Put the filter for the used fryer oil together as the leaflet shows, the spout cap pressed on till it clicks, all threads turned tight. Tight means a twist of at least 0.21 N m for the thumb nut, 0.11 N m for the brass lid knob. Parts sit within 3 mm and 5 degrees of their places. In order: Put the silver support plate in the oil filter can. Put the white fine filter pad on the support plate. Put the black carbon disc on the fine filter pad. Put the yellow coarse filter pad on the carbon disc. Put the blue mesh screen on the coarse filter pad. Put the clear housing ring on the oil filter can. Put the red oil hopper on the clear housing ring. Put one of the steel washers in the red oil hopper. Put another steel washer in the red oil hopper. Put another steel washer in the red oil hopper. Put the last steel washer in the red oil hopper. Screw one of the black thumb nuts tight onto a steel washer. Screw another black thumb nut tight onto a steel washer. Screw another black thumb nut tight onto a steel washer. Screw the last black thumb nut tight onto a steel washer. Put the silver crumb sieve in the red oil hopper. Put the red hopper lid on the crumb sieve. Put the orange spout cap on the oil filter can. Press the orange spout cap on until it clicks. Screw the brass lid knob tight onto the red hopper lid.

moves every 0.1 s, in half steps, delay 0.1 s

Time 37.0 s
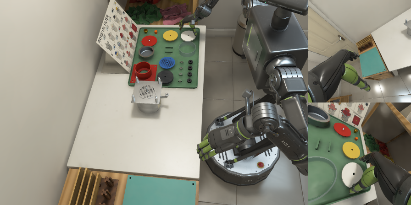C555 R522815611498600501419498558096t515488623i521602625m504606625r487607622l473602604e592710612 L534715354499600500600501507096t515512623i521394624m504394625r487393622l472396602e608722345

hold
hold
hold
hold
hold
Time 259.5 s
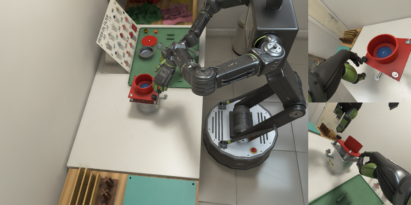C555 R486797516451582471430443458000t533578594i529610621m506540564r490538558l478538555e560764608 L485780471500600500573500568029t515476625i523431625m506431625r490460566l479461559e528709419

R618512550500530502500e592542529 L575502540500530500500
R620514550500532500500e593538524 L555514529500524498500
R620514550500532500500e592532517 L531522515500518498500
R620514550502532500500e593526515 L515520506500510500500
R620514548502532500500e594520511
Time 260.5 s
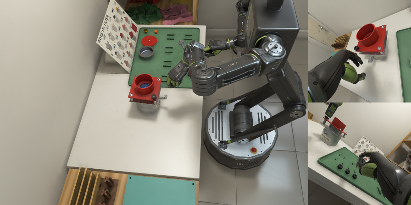C555 R547806543442582501418442502000t533578594i529610621m506540564r490538558l478538555e610778618 L501783479500600500587500549029t515476625i523431625m506431625r490460566l479461560e528709419

R530536511502512499500
R512526503500508498500
R504512499
R502502499500500500500 L502498500
hold
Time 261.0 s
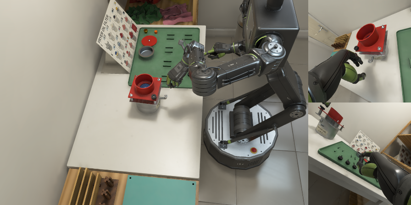C555 R553813545443582506419443509000t533578594i529610621m506540564r490538558l478538555e616779616 L500783479500600500587500549029t515476625i523431625m506431625r490460566l479461560e528709419

hold
hold
hold
R500498500
hold
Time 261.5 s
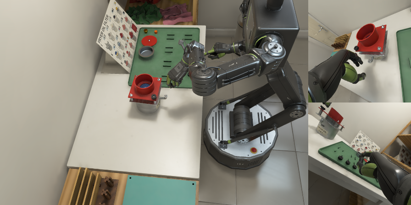C555 R553813545443582506418443508000t533578594i529610621m506540564r490538558l478538555e616779616 L500783479500600500587500549029t515476625i523431625m506431625r490460566l479461560e528709419

hold
hold
B499502497
B498508487
B496517472
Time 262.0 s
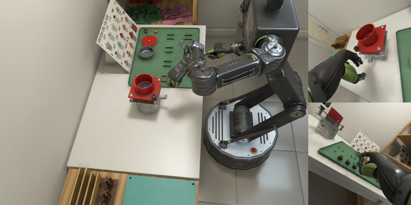C555 R553813545443582506419443509000t533578594i529610621m506540564r490538558l478538555e616779616 L500783479500600500588500548029t515476625i523431625m506431625r490460566l479461560e528709419

R501498494 B494527458
B492535447
B492541438
B491544432
B491547428
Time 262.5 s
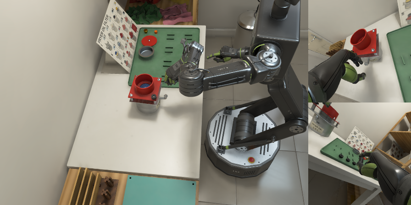C555 R562813538445582517422443524000t533578594i529610621m506540564r490538558l478538555e635780598 L498783483500600500595500531029t515476625i523431625m506431625r490460566l479461560e516709419

L500500502 B491546428
B492544430
B492540437
B493535446
R501500502 B494528456
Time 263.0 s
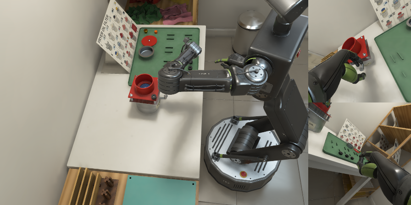C555 R571813526451582530431443543000t533578594i529610621m506540564r490538558l478538555e658779565 L495783489500600500600500506029t515476625i523431625m506431625r490460566l479461560e496709423

B496519470
B497510484
hold
hold
hold
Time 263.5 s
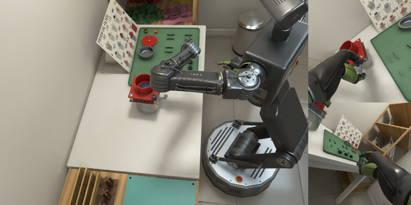C555 R574813522454582534434443549000t533578594i529610621m506540564r490538558l478538555e664779551 L495783491500600500600500498029t515476625i523431625m506431625r490460566l479461560e489709427

hold
hold
L510504511500504500500t500506500i500494500m501494500
L522510528500510500500t500507500i500493500m501492500
L534520547500518500500
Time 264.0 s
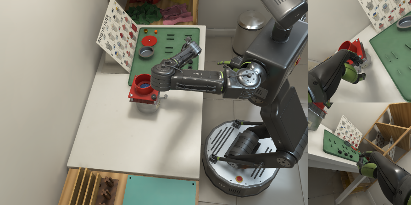C555 R574813522454582534434443549000t533578594i529610621m506540564r490538558l478538555e664779551 L497784493500600500600500495035t515478625i523428625m506428625r490460566l479461560e489710428

L543526563500524500500m500497500
L555536581500528500500e514522581
L564544589500532500500e522524591
L565556591502536500500e527536588
L562564588502536500500e531542579
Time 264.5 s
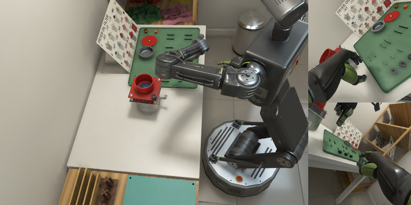C555 R574813522454582534434443549000t533578594i529610621m506540564r490538558l478538555e664779551 L510794514500600500595500470043t515482625i523424625m507424625r490460566l479461560e492716447

L550578569500534500500e529554560
L537586552500532498500e523578532
L520576527502524499500e515572508
L510562511502518500500e508560494
L502536500502512500500e503540488
